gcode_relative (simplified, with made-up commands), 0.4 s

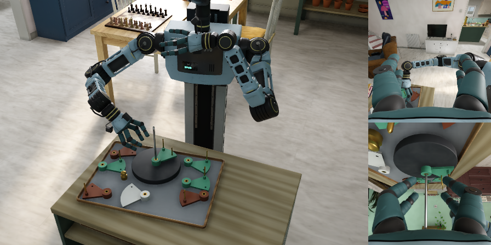R 459 -179 917, 11 71 -69, -99 16 0, 48, tips 19 -32 131, 19 32 131, -19 32 131, -19 -32 131. L 281 -95 1265, -3 -99 -13, -100 4 -2, 112, tips 19 66 131, 19 -66 131, -19 -66 131, -19 66 131. Base. Camera 1602 237 1889, -79 -16 -59, -20 98 -1

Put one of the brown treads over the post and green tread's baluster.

T1 G91 G1 X-14.9 Y-57.5 Z0.2 A-0.4 B-0.2 C-16.4 S47.7
